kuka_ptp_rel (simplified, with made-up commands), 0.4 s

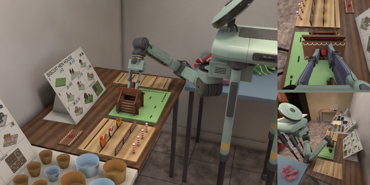R joints 61 77 -56 116 -65 97 -31, 623 53 128, -2 58 -82, 100 3 0, 24. Torso joints 556. Base. Camera 57 1610 926, 29 -85 -45, -95 -33 1

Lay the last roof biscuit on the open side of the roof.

PTP_REL {A1 -0.77, A2 6.13, A3 1.21, A4 -6.92, A5 3.19, A6 2.15, A7 -3.00}
SET_torso({t1 -2.5})
